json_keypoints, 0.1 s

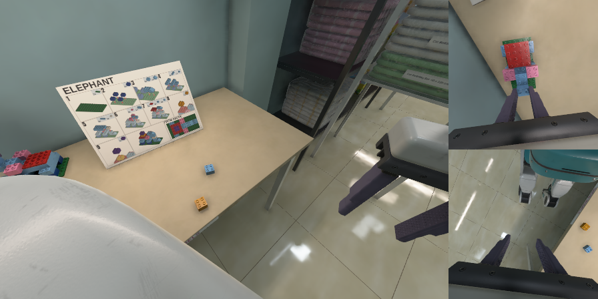R 349 -120 233, 0 0 -100, 0 100 0, 70. L 58 841 110, -14 10 -99, -60 -80 0, 30. Base. Head 30 47. Camera 139 40 504, 60 34 -73, 50 -87 0
{"right": {"points": [349.4, -120.5, 353.3, 349.4, -165.2, 233.1, 349.4, -75.0, 233.4]}, "left": {"points": [74.6, 829.1, 228.2, 43.0, 821.2, 110.0, 73.1, 861.6, 110.0]}, "base": [0.0, 0.0, 0.000], "head": [0.524, 0.813]}

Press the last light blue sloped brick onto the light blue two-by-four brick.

{"right": {"points": [349.4, -120.1, 353.3, 349.4, -164.9, 233.2, 349.5, -74.7, 233.4]}, "left": {"points": [74.1, 829.9, 223.6, 45.5, 826.0, 105.4, 69.6, 858.5, 105.4]}, "base": [0.0, 0.1, 0.000]}
